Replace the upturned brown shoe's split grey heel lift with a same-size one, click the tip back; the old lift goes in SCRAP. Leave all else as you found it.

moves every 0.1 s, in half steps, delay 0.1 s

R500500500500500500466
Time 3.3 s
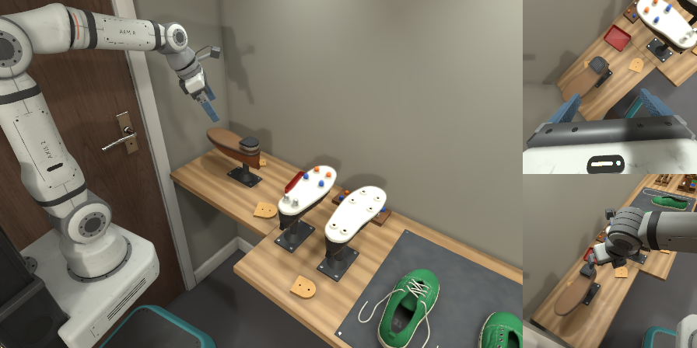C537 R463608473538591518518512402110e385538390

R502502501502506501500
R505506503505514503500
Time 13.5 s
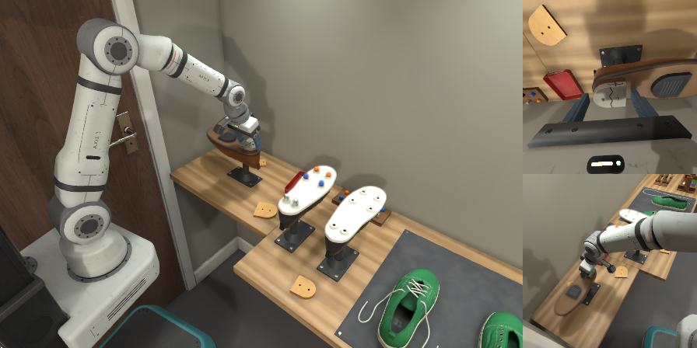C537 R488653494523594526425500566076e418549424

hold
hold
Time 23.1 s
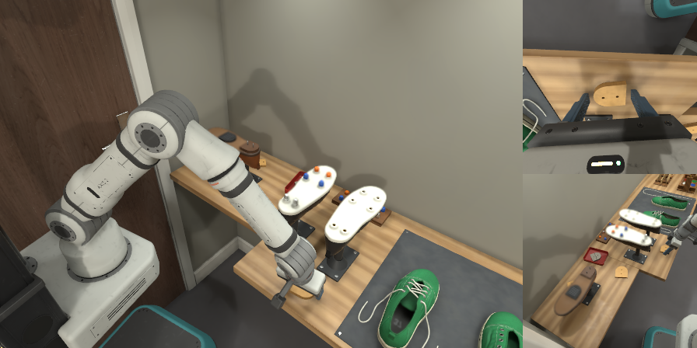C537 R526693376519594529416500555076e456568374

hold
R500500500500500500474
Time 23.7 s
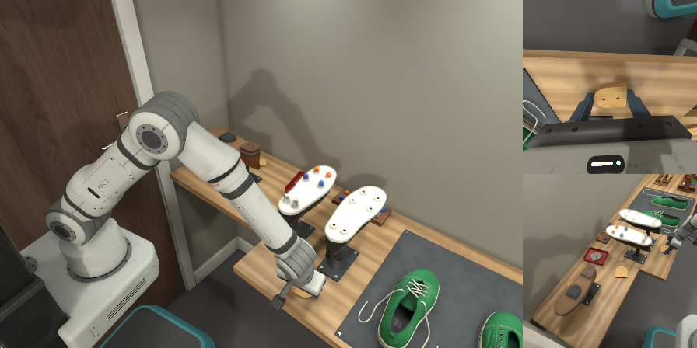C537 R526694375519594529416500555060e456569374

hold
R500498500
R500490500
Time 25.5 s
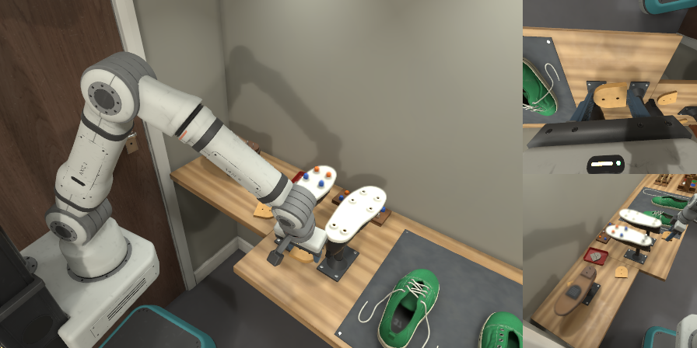C537 R524659382519594528417501555059e437553381

R475430579
R471446588500502500500
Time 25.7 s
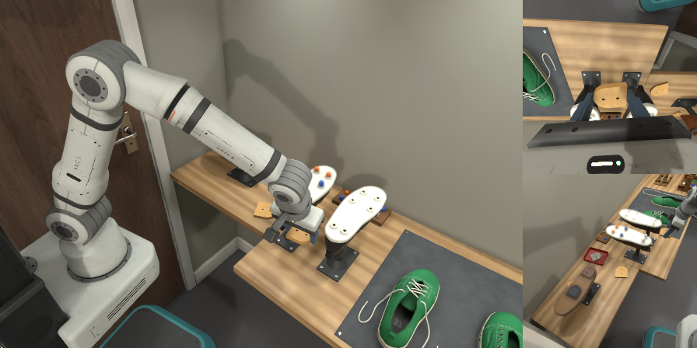C537 R522650389519594528417500556059e431549385

R469458595500504500500
R469470599
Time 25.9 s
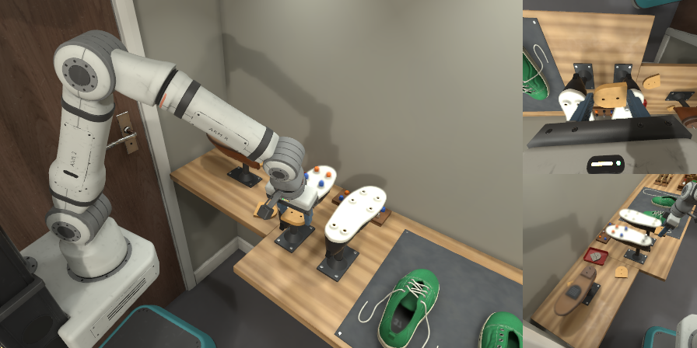C537 R518644398519594528418500557059e425546389

R468480603502502501500
R467490605502504501500
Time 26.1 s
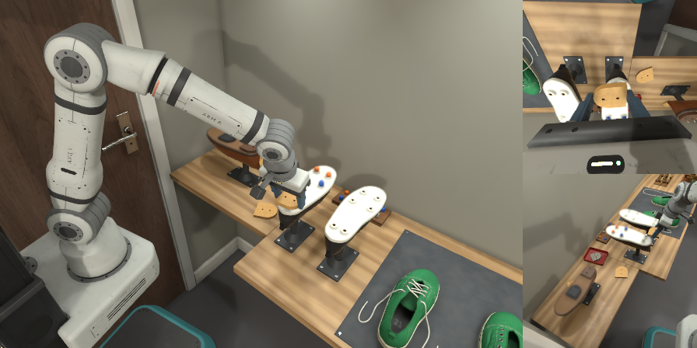C537 R515641409519594527418500558059e421544392

R466496602500504500500
R466498602
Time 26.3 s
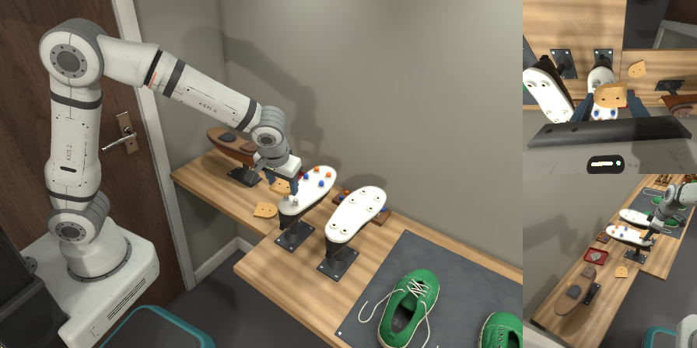C537 R512639420519594527419499559059e417543395

R465500604500502500500
R467500605502504501500
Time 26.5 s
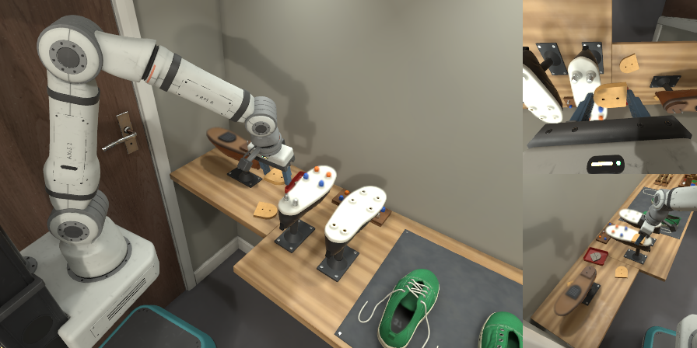C537 R508639431520594527420500560059e415543398

R467500605
R468500603502504501500
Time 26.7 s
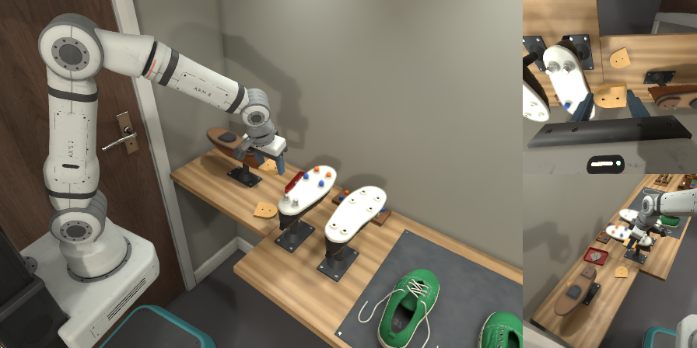C537 R504639442520594527421500561059e414542401

R468500603
R467502605501502498500
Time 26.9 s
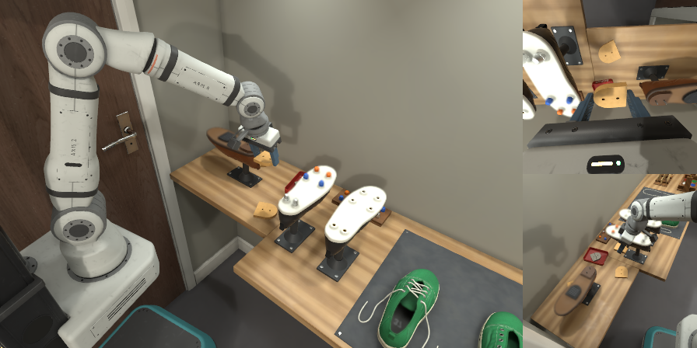C537 R501639454520594527422499562059e413543404

R465502604501502498500
R466500602500504500500
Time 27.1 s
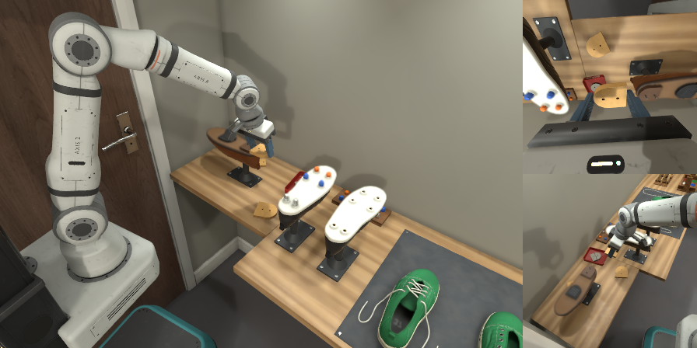C537 R497640465521594526422500563059e413543408

R466502602
R470512597502502501500
